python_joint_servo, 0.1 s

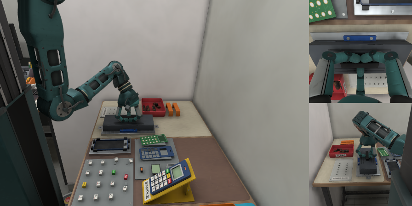R joints -46 -10 121 -40 -100 -111, 296 125 29, -1 -1 -100, -83 55 0, 13, tips 0 -9 135, 8 5 135, -22 13 135. Torso joints 742. Base. Camera 280 -575 496, 17 87 -46, 99 -16 5
arm.servo_j([-0.808, -0.182, 2.106, -0.695, -1.739, -1.940])
arm.gripper.move(0.013)
arm.move_thumb(0.000, -0.009, 0.135)
arm.move_index(0.008, 0.005, 0.135)
arm.move_middle(-0.022, 0.013, 0.135)
torso.move(0.742)
base.move(0.000, 0.000, 0.000)

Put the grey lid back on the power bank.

arm.servo_j([-0.811, -0.171, 2.138, -0.701, -1.773, -1.967])
arm.gripper.move(0.036)
arm.move_thumb(0.000, -0.026, 0.137)
arm.move_index(0.023, 0.013, 0.135)
arm.move_middle(-0.034, 0.020, 0.143)
